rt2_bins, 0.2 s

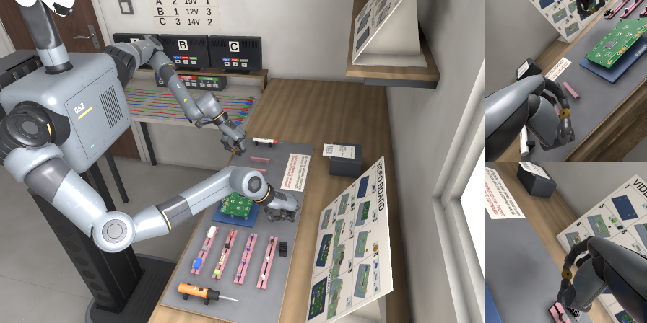R 640 18 868, 1 0 -100, 90 44 0, 6, tips 17 30 107, 25 60 109, 6 44 64, -13 42 57. L 400 326 868, 1 1 -100, -98 20 -1, 5, tips 17 -30 107, 25 -59 109, 6 -44 65, -13 -41 58. Base. Camera 752 -691 1653, -24 75 -61, 96 26 -6

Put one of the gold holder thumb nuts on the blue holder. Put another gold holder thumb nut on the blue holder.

0 119 128 129 128 129 179 255 128 128 128 128 128 128 128 128 128 128 128 128 143 111 130 128 128 149 255 128 127 128 128 128 128 128 127 127 128 128 128 128 128 128
